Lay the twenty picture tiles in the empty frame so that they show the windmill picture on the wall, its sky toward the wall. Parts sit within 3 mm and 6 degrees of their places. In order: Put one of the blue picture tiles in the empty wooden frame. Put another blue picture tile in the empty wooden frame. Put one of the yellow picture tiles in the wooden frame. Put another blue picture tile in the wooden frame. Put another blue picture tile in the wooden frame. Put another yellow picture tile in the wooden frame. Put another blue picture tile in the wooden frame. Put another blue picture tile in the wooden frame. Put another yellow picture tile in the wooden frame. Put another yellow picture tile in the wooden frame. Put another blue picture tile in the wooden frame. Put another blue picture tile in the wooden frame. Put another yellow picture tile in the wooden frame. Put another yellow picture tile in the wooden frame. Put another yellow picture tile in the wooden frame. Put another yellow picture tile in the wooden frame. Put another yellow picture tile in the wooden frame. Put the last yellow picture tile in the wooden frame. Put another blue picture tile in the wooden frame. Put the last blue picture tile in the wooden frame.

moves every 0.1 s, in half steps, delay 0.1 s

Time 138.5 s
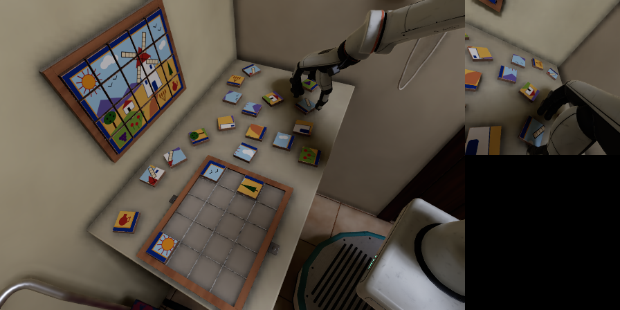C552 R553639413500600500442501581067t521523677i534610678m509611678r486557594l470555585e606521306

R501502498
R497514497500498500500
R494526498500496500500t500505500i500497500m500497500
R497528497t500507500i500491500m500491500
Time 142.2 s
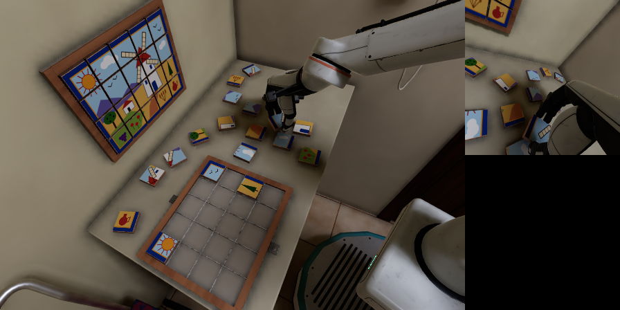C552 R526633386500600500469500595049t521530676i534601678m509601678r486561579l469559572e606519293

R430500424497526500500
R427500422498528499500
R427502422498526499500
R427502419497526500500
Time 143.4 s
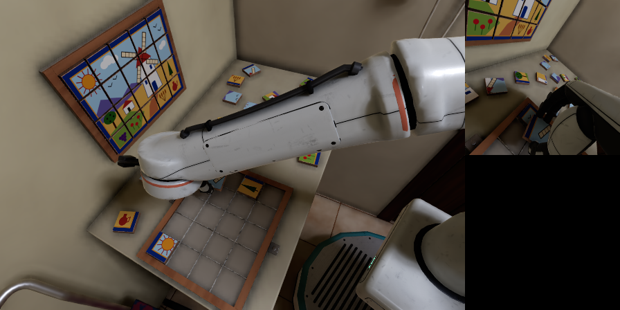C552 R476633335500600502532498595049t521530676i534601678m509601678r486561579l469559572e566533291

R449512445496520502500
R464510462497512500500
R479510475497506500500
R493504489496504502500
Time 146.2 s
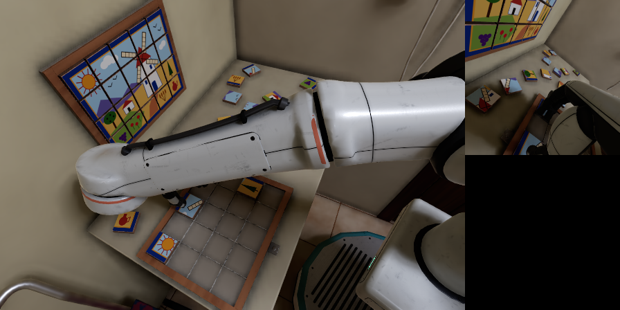C552 R464633332501600499540500591066t521523677i534610678m509610678r486556592l470556584e553542291

R531498601500480497500
R531498606501478498500r499501502
R533496605501478498500
R533496605503480497500
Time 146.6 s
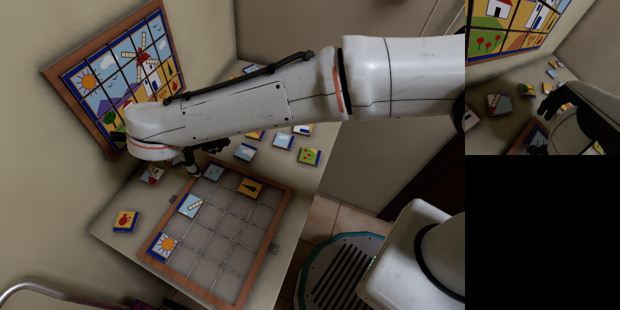C552 R470633352503600499527500596066t522523677i534610678m509610678r486556593l470556585e560537298

R533496608503480497500
R533498608503478497500
R533498605503478500500
R531498606503478500500
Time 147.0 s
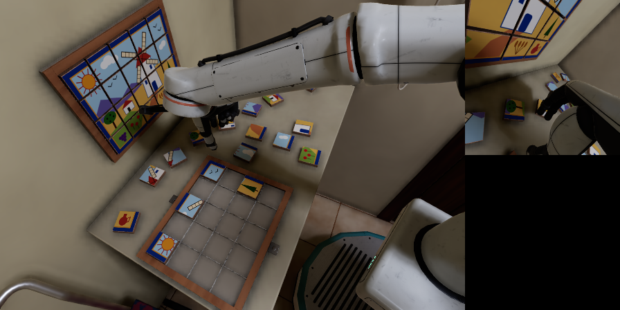C552 R478633378506600499509500600066t522523677i534610678m509610678r486557594l470556585e565535305

R531498606504480498500
R533498608504480498500
R534498606503478497500
R533498605504478498500
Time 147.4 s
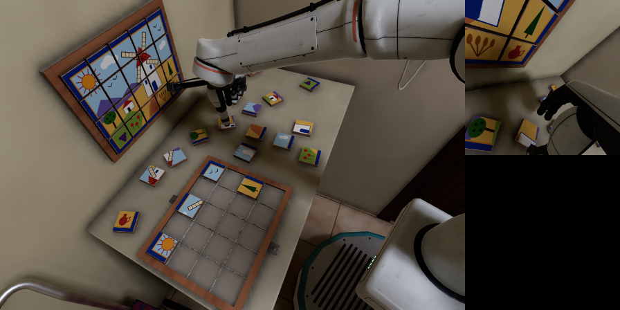C552 R485633401509600501492500600066t522523677i534610678m509610678r486557594l470556585e569535313

R530496605503478500500
R531498606503480500500
R532498609504480498500
R531498604504478498500
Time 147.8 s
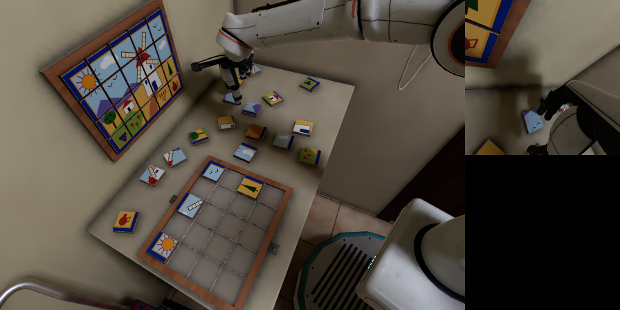C552 R493633424511599503476500597066t522523677i534610678m509611678r486557594l470556585e571538323

R531498604506478499500
R529498600504480501500
R529498594503482500500
R528498591504482498500
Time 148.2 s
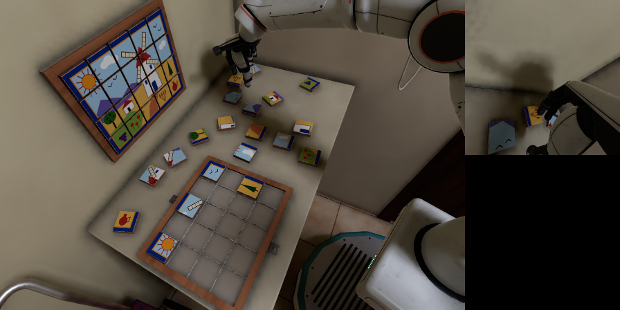C552 R499633446512599506460499592066t522523677i534610678m509611678r486557594l470556585e573544334

R524500584504484501500
R521510575504486501500
R520520566504486501500
R514522546504490501500
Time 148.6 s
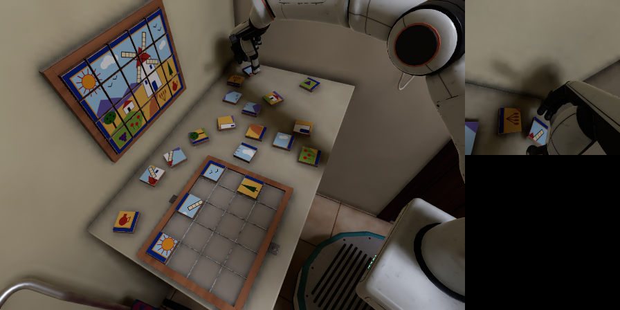C552 R505635464512599509449499586066t522523677i534610678m509611678r486557594l470556585e573553345

R508516528
R502506510502498501500
R500502503
hold
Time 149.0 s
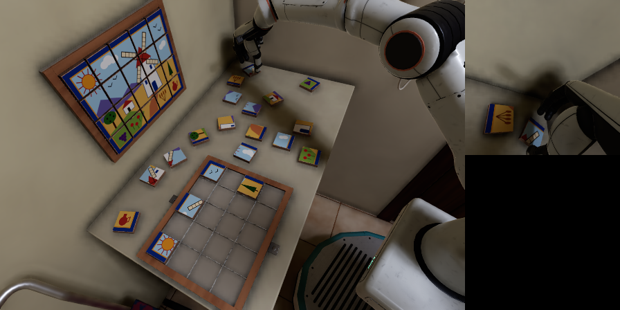C552 R507638470512599510446498584066t522523677i534610678m509611678r486557594l470556585e574558350

hold
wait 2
R500496497
hold
R501496496
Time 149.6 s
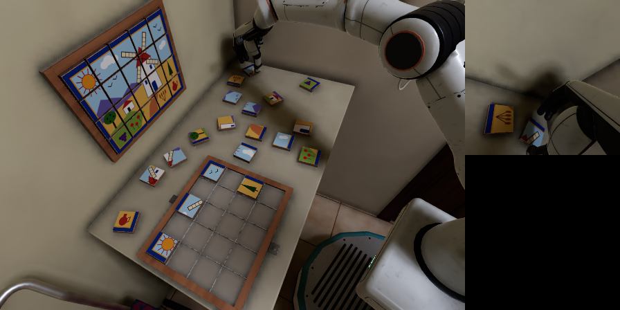C552 R507638470512599511446497584066t522523677i534610678m509611678r486557594l470556585e574558350

hold
hold
hold
R502516501
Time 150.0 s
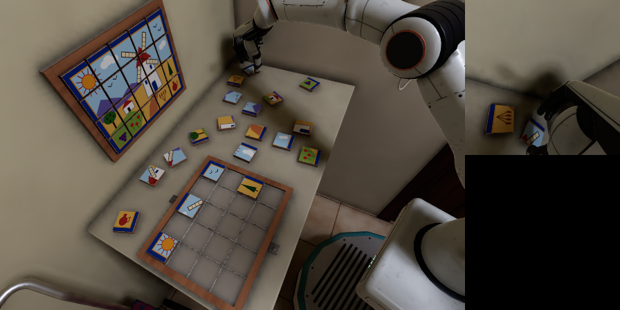C552 R507638469512599511446497584066t522523677i534610678m509611678r486557594l470556585e574558350

R503532503t500503500i500497500m500496500
R504532501t500505500i500495500m500494500
R503516500t500505500i500495500
Rt500505500i500495500m500495500
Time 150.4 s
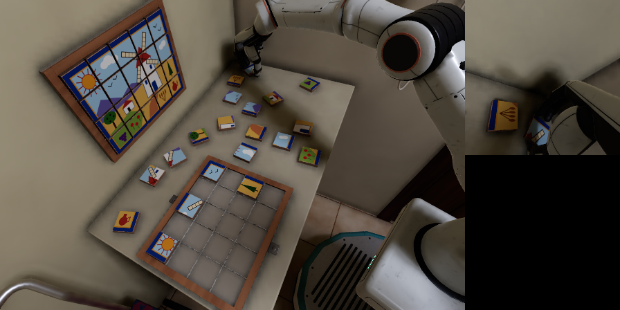C552 R507643470512599511446497584059t522526677i534607678m509606678r486557594l470556585e574560351

R503502497t500501500i500499500m500499500
Rt500506499i500497499m500497499r500501498l500500499
R501502498t501512498i499494499m500494498r500500496l500500496
Rt501518497i499491499m500491498r500500496l501500496
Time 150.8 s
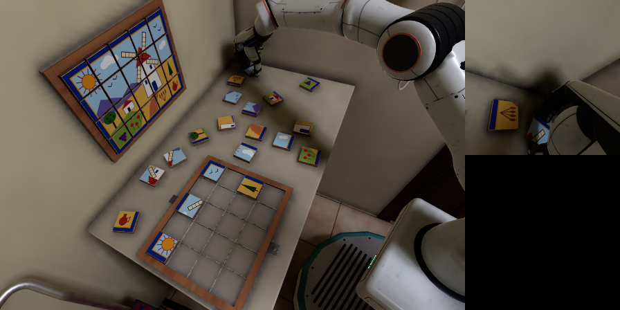C552 R507644470512599510446497584052t521529676i534603678m509602678r486557593l470556584e574560351

R500502497i499492499m500492498r500500496l501501496
R498500490r500500496l501501496
R493502481t501510498i500495499m500496499l501500498
R489502475t501503500i500498500m500499500r500500501l500499501
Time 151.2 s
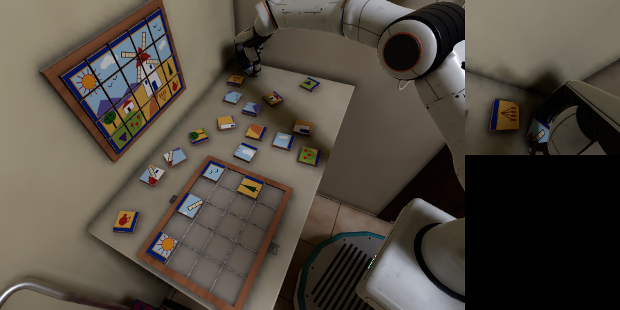C552 R506644469512599511446497584048t521531676i533602678m509600677r486557588l470557579e574559350

R491502477t500499500i500501500m500501500r500500503
R496502486493500505500t501498500i500501500m500501500l500500502
R503502497487500513500t501498500i500502500m500502500
R506502502484500516500t501498500i500502500m500503500
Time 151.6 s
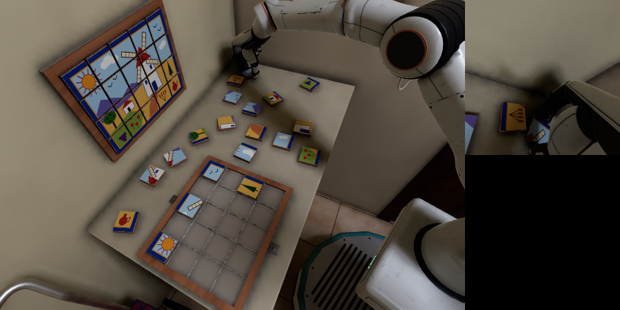C552 R505644466510599510446497584051t520529676i533603678m509601677r486556590l469556581e573557349

R506500502486500514500t501500500i500497500m500501500r500501504l501500504
R504502501491500511500t501504500i500498500m500498500
Rt501511499i500495499m500495499r500501500l501500500
R503502497t501517497i499493498m500492498r500500496l501500496
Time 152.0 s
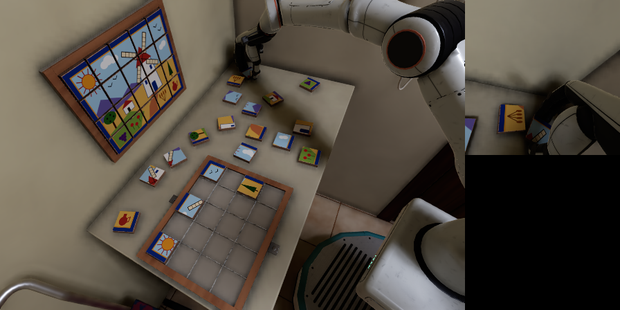C552 R505644466500600500446500584053t521528676i534602678m509603678r486557593l470556584e576559352

R500502497500500500500t501518497i499492499m500492498
R501502498i499492499m500492498r500500496l501501496
Rt502517497r500500496l501501496
Rr500501496
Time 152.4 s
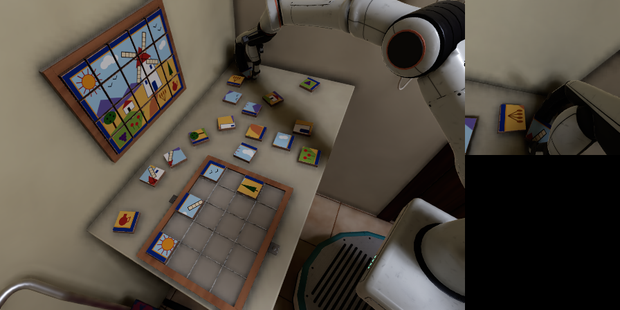C552 R505644466500600500446500584050t521531676i533601678m509602677r486557588l470556579e576559352

Rr500501496l500501497
R501500498r500501496l500501497
R501494498
R501484498r499501497l500501497
